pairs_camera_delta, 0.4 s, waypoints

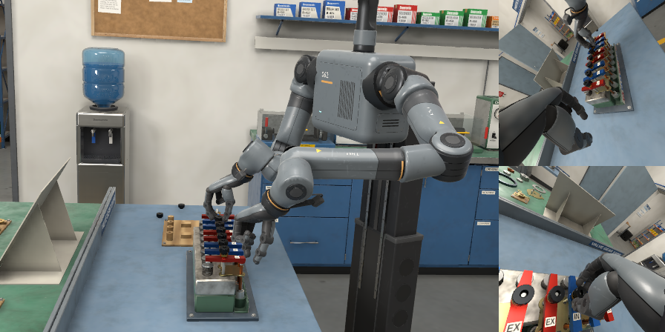R -88 144 1718, -5 97 24, -89 -15 42, 22, tips 16 27 124, 25 66 125, 6 66 125, -14 43 56. L 4 200 1344, -18 98 11, 66 21 -73, 13, tips 16 -26 123, 25 -67 125, 6 -43 74, -13 -40 67. Base. Camera 719, 5 -97 -23

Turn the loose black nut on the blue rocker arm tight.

R: position x=+0 y=+0 z=+2 rotation rx=+2.0 ry=-43.1 rz=-10.3 grip=+3 thumb thumb_x=+0 thumb_y=-1 thumb_z=+0 index index_x=+0 index_y=+2 index_z=+0 middle middle_x=+0 middle_y=+1 middle_z=+0 ring ring_x=+0 ring_y=-1 ring_z=+2 | L: position x=+0 y=-1 z=+1 rotation rx=-0.1 ry=+0.0 rz=+0.0 grip=+1 thumb thumb_x=+0 thumb_y=+0 thumb_z=+0 index index_x=+0 index_y=+0 index_z=+0 middle middle_x=+0 middle_y=+0 middle_z=+0 ring ring_x=+0 ring_y=+0 ring_z=+0 | base forward=+0 left=+0 turn_left=+0.0
